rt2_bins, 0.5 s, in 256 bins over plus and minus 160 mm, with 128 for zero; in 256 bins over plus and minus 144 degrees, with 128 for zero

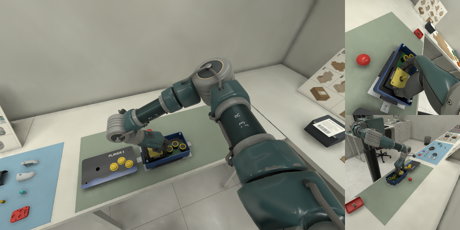R 476 -76 46, -3 0 -100, -2 -100 0, 54, tips 14 11 125, 24 80 125, 7 81 126, -10 42 57, -22 41 52. Base. Head -20 46. Camera 130 -30 609, 65 -24 -72, -34 -94 0

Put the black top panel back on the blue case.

0 128 128 144 128 128 124 93 128 125 128 128 131 128 128 131 128 128 128 130 128 128 128 128 128 128 128 128
